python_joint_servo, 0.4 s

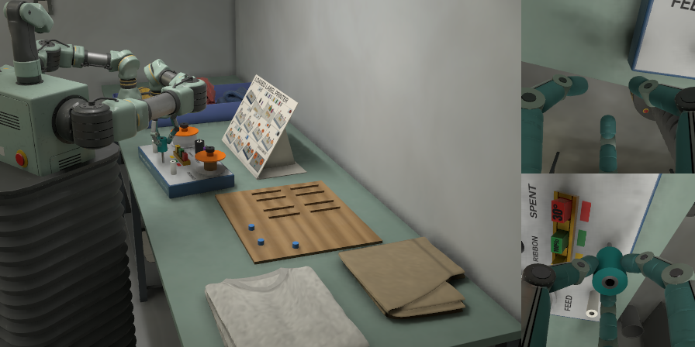R joints 89 3 -88 74 -128 111 80, 532 50 134, 0 0 -100, -70 71 0, 27, tips 0 -19 146, 20 11 146, -20 12 146. L joints 99 36 -111 71 -105 93 -75, 601 281 122, 0 -1 -100, 17 -99 1, 48, tips 0 32 146, 27 -16 146, -28 -16 146. Torso joints 371. Base. Camera -866 -1405 866, 74 55 -40, 60 -80 0
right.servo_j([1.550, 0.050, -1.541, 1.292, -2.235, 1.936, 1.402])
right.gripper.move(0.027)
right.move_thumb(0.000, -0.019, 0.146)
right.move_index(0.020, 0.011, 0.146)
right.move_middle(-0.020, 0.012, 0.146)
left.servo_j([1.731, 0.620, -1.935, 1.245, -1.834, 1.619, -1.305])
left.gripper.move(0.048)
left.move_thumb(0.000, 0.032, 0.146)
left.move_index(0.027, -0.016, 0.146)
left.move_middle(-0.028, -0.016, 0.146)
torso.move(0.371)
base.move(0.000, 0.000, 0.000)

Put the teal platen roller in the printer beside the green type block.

right.servo_j([1.472, 0.047, -1.564, 1.281, -2.270, 1.870, 1.428])
right.gripper.move(0.013)
right.move_thumb(0.000, -0.005, 0.140)
right.move_index(0.002, 0.001, 0.136)
right.move_middle(-0.003, 0.002, 0.138)
left.servo_j([1.732, 0.620, -1.935, 1.246, -1.835, 1.619, -1.304])
left.move_thumb(0.000, 0.031, 0.146)
